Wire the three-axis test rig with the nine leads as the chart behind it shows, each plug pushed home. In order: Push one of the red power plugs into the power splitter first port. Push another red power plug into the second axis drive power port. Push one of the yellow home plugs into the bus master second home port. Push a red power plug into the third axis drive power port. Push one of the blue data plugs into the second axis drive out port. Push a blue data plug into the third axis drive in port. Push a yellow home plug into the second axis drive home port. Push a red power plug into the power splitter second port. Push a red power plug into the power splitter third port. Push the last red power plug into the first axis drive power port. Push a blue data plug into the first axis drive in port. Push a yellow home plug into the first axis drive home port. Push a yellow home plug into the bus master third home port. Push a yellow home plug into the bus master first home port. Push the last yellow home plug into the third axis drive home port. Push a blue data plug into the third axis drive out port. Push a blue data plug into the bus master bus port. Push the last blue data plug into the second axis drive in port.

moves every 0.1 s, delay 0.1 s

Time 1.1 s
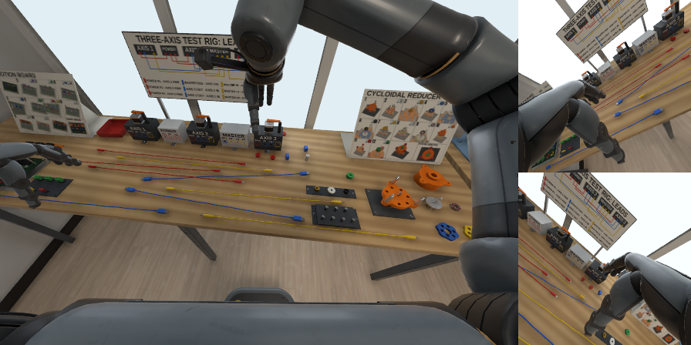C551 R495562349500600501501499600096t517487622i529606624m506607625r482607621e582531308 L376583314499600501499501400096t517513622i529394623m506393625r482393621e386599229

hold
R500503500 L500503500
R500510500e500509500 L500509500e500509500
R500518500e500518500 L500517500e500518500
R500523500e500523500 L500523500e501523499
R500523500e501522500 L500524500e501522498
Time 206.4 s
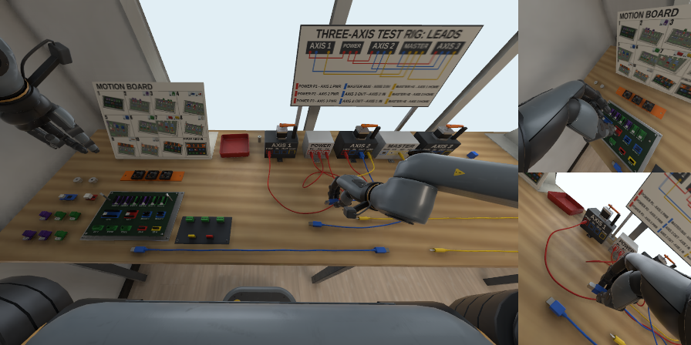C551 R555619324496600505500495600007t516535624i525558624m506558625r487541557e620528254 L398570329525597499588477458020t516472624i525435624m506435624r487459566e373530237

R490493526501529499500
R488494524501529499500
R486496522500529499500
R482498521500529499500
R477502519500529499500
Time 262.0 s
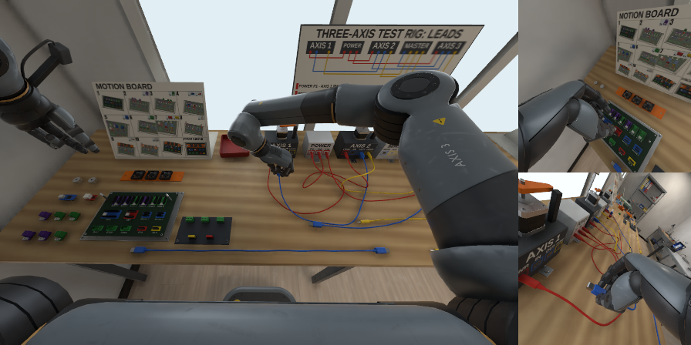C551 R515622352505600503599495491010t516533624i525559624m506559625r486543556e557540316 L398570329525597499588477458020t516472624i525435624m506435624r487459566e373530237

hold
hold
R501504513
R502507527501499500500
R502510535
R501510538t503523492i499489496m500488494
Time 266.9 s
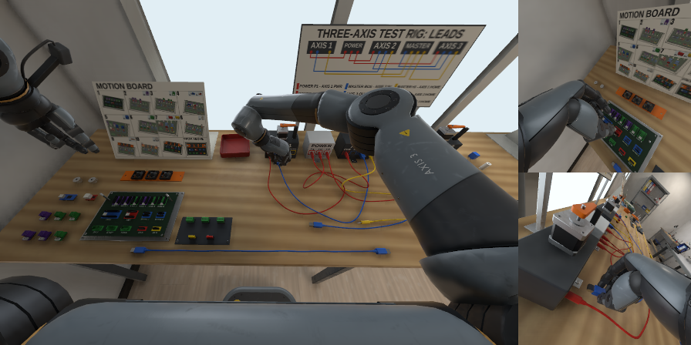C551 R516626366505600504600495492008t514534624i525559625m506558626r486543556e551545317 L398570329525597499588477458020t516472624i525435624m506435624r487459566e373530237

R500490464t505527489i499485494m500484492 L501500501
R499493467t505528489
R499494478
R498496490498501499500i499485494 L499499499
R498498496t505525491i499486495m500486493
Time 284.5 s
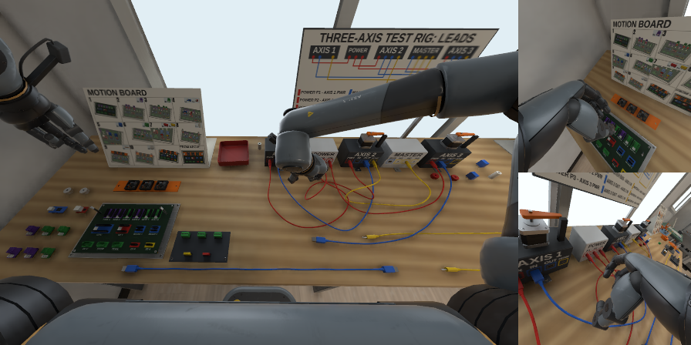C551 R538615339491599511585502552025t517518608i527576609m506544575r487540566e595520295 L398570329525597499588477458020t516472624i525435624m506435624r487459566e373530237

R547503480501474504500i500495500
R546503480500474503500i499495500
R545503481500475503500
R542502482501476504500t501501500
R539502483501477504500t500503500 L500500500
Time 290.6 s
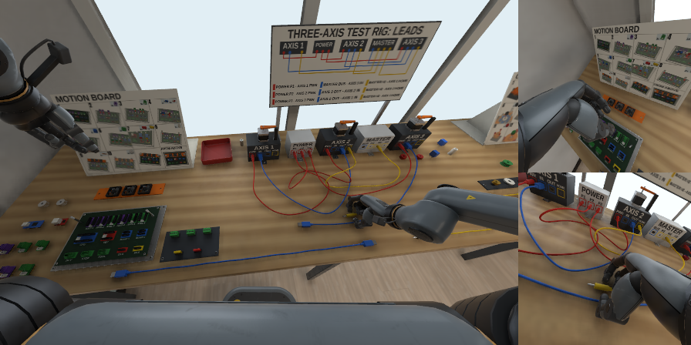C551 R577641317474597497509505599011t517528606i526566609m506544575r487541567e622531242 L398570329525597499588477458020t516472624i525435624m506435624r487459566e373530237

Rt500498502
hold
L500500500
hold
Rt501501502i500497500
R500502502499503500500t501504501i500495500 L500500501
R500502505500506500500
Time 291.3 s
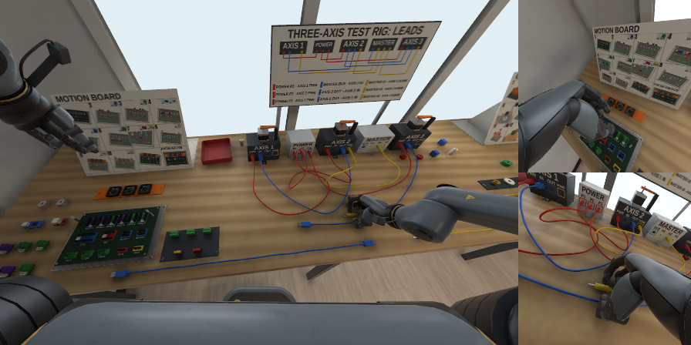C551 R577641318474597497511506599010t517527607i525563609m506544575r487541567e622531243 L398570328525597499588477458020t516472624i525435624m506435624r487459566e373531237

R500501505501505500500t501499501i500495500
Ri499495500
Ri499495500
Ri499495500
Ri499495500
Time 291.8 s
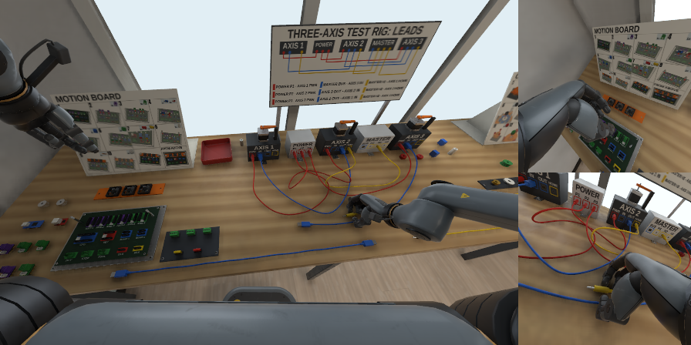C551 R577640318474597498515506599007t516526607i525556609m506544575r487541567e622531244 L398570328525597499588477458020t516472624i525435624m506435624r487459566e373531237

Ri499495499
Ri499495499
Ri500495499
R500501502i500496499
Rt501501500i500499500
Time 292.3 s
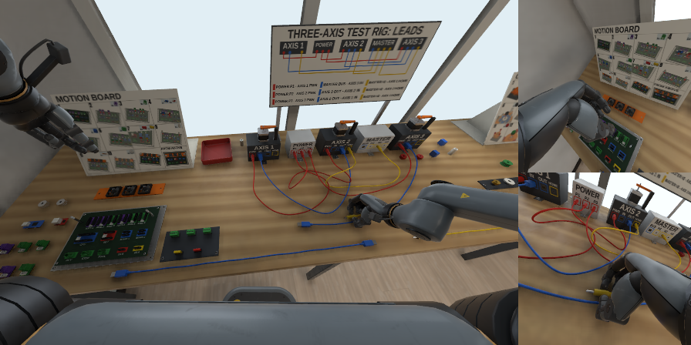C551 R577640318474597498515506599004t516526607i524549608m506544575r487541567e622531244 L398569328525597499588477458020t516472624i525435624m506435624r487459566e373531237

R501501502t501505499i500498498m500500499r500500499 L501500502
Rt502508498i500495497m500500497r500500497
R501501501t502509498i500494496
Rt501508497i499492495m500500497r500500497
Rt501509497i499490494m500500497r500500497 L500501501
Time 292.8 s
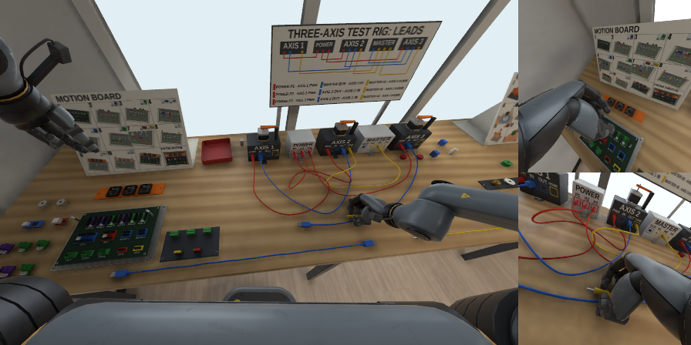C551 R577640318474597499515505599001t517530608i524550609m506544572r487541564e622531243 L398569329525597499588477458020t516472624i525435624m506435624r487459566e373530237

R501499501t501511495i499488492m500500497
R501496501t501512495m500500497r500500497
R500489501i499487491m500500497r500500497
R499480501m500500497
R494470503500504500500m500500497r500501497
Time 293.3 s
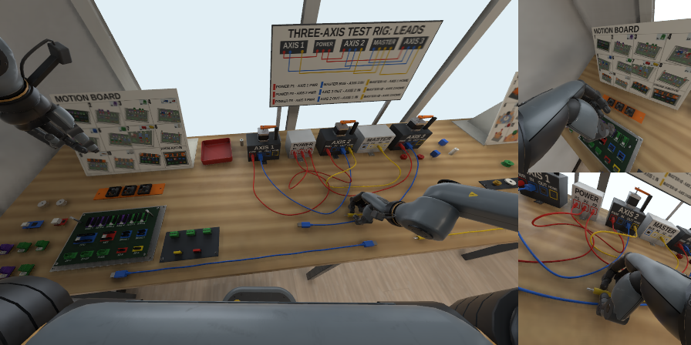C551 R577635319474597499515505599001t517530608i524550610m506544567r487541559e621531238 L398570328525597499588477458020t516472624i525435624m506435624r487459566e373530237

R486463507499509501500
R474465515497516501500m500500497
R464472522496522501500m500501498r500501499
R459477526497526501500
R457480527497528500500
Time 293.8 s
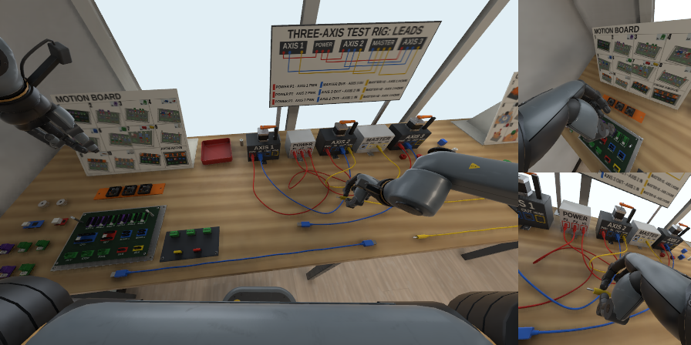C551 R562619327472596503545510588001t517530608i524550610m506545564r486542557e621529249 L398570329525597499588477458020t516472624i525435624m506435624r487459566e373530237

R458484525497528500500
R459489523497527500500
R462496521497527501500
R466503519497527501500
R470509517497527501500
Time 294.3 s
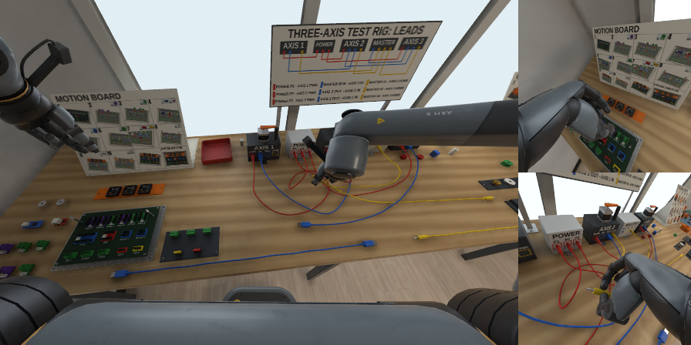C551 R542615339474596511583516554001t517530608i524550610m506545563r486543557e605526288 L398570329525597499588477458020t516472624i525435624m506435624r487459566e373530237

R471512515497527501500
R472514514497527501500
R472514515497527501500e460515533
R472514515497527501500
R472513515497526501500
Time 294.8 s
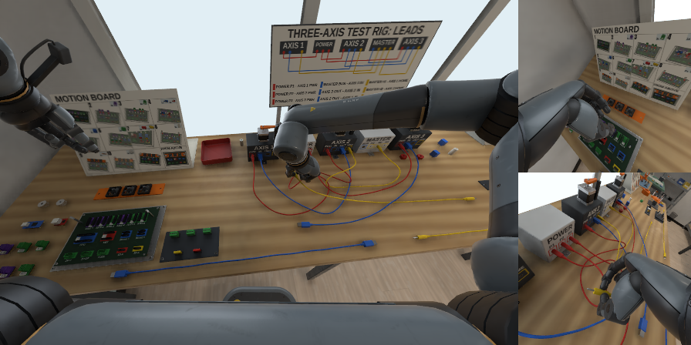C551 R527622348480596517598519506001t516530608i524549610m506545563r486543557e584534308 L398570329525597499588477458020t516472624i525435624m506435624r487459566e373530237

R475512512498523501500
R481510510499519501500
R487506507499513501500
R492504504499508501500
hold
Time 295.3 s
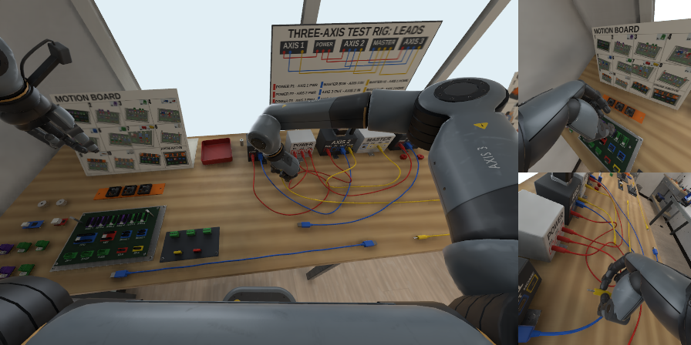C551 R517626353484597519594520474000t515530608i524549610m506545563r486543557e571542314 L398570329525597499588477458020t516472624i525435624m506435624r487459566e373530237

Rt504512494
hold
hold
hold
R500500501500501500500
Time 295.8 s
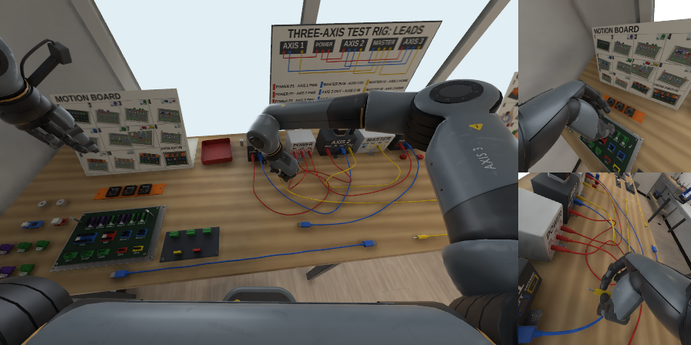C551 R517626353484597519594521474000t516530608i524549610m506545563r486543557e571542314 L398570329525597499588477458020t516472624i525435624m506435624r487459566e373530237

hold
R500500500500500500500
hold
hold
hold
hold
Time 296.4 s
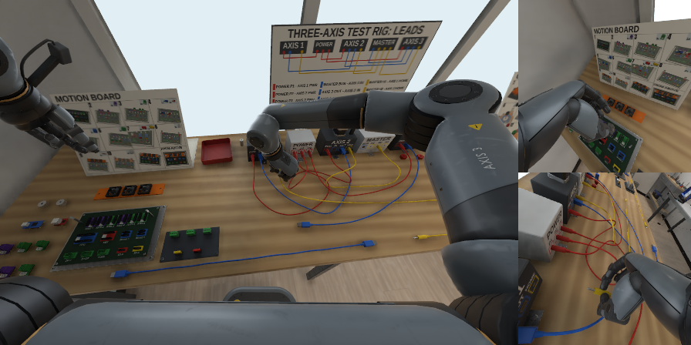C551 R517627353484597519594521474000t516530608i524549610m506545563r486543557e571542314 L398570329525597499588477458020t516472624i525435624m506435624r487459566e373530237

R498503508504495490500
R497506515508490482500
R495504512506492487500 L498500500
hold
R501499501501500499500 L501499499
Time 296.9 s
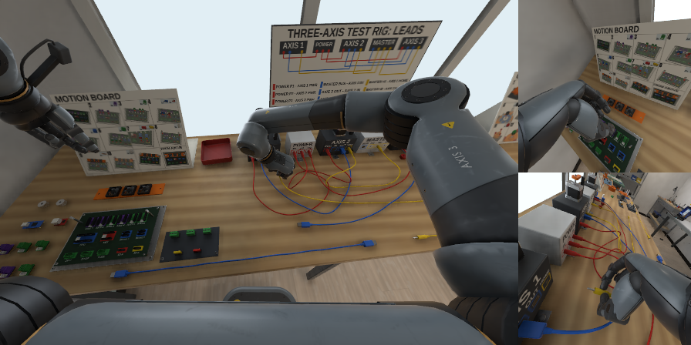C551 R517628357498597525599506484000t516530608i524549610m506545563r486543557e562542316 L398570328525597499588477458020t516472624i525435624m506435624r487459566e373530237

hold
hold
R499506502
R499511505
R499515506
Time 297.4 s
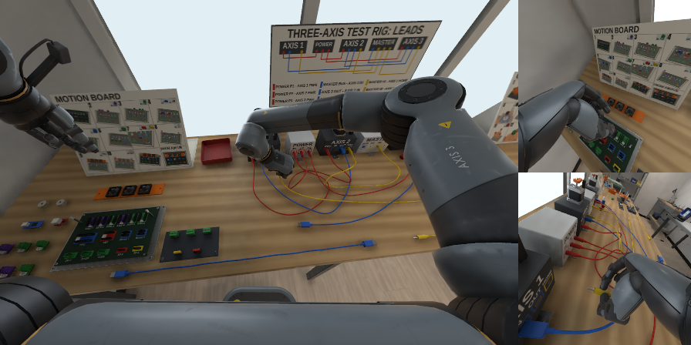C551 R517630358499597526599506484000t516530608i524549610m506545563r486543557e560544316 L398570328525597499588477458020t516472624i525435624m506435624r487459566e373530237

R500517506
R500519504 L501500500
R500518502
R499513501
R500508500
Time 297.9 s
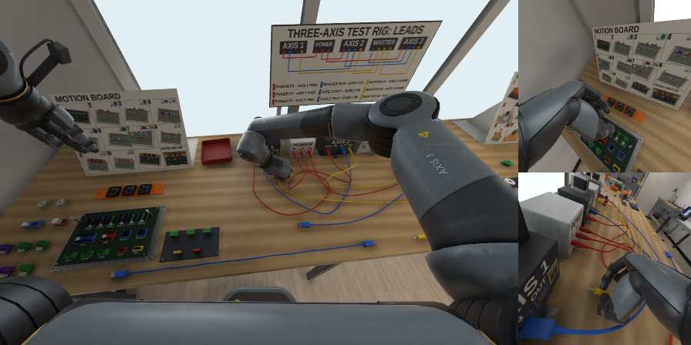C551 R517639361499597526599505484000t516530608i524549610m506545563r486543557e557549317 L398570328525597499588477458020t516472624i525435624m506435624r487459566e373530237

hold
hold
hold
R500501500
Rt504511495
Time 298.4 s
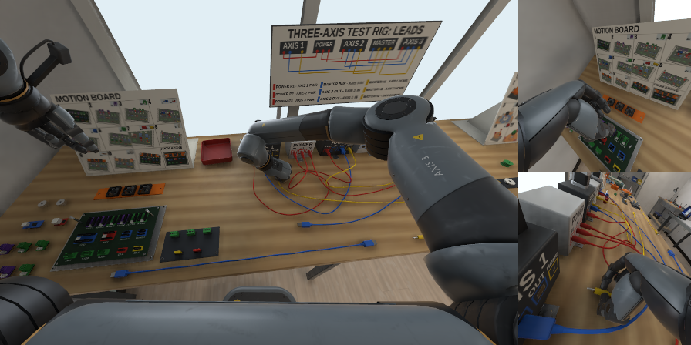C551 R517640361499597526598506484000t516530608i524549610m506545563r486543557e557550317 L398570328525597499588477458020t516472624i525435624m506435624r487459566e373530237

R500502500t502506498i500494496
R500503500t500499500i500500501
R500504500i500501500
Rt500498500i500502501
Rt500497500i500503501
